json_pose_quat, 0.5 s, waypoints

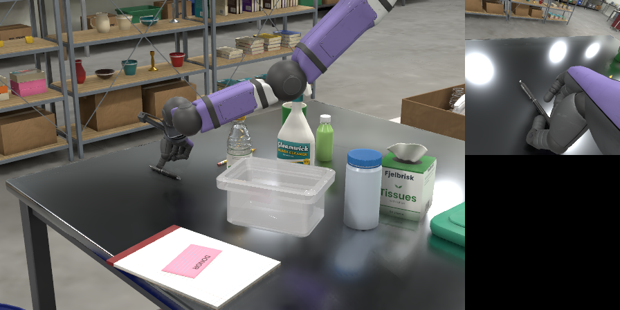R 445 377 37, 27 20 -94, 59 -81 -1, 11, tips 17 27 103, 17 68 105, 6 36 87, -9 31 79, -18 32 71. Base. Camera -1007 1379 705, 71 -61 -34, -65 -76 -1
{"arm": {"position": [0.445, 0.377, 0.037], "rotation": [0.055, -0.938, -0.303, -0.161], "gripper": 0.011, "thumb": [0.017, 0.027, 0.103], "index": [0.017, 0.068, 0.105], "middle": [0.006, 0.036, 0.087], "ring": [-0.009, 0.031, 0.079], "little": [-0.018, 0.032, 0.071]}, "base": [0.000, 0.000, 0.000]}

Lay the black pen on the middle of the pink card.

{"arm": {"position": [0.421, 0.355, -0.004], "rotation": [0.031, -0.949, -0.301, -0.094], "thumb": [0.016, 0.027, 0.103], "index": [0.017, 0.069, 0.105], "middle": [0.006, 0.037, 0.086], "ring": [-0.009, 0.031, 0.078]}}
